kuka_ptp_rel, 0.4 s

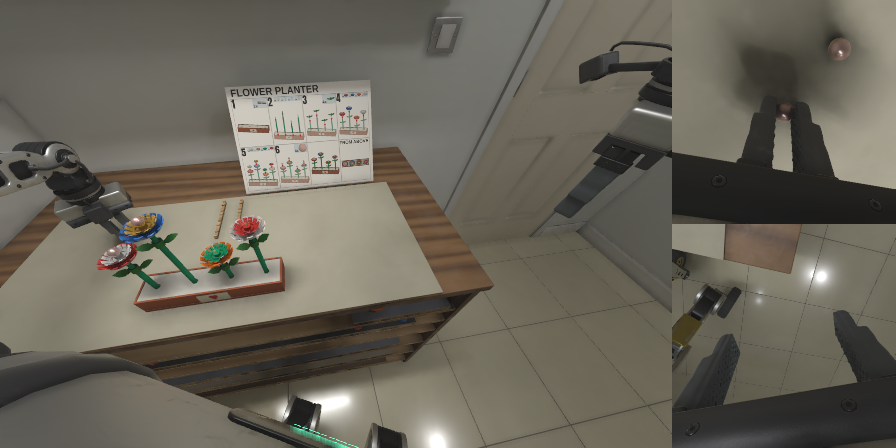R joints 117 52 -102 99 -73 96 -3, 440 -250 265, 0 0 -100, 76 -65 0, 78. L joints 26 86 -42 69 -88 74 -145, 335 627 36, 0 0 -100, 81 -59 0, 14. Torso joints 436. Base. Camera 117 21 469, 65 17 -74, 26 -97 0

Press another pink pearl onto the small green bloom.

R: PTP_REL {A1 0.00, A2 -0.09, A3 0.00, A4 -0.05, A5 0.01, A6 0.01, A7 0.03}
L: PTP_REL {A1 -0.32, A2 6.43, A3 0.54, A4 16.28, A5 1.22, A6 0.71, A7 -1.22}
L: GRIP(7.6)
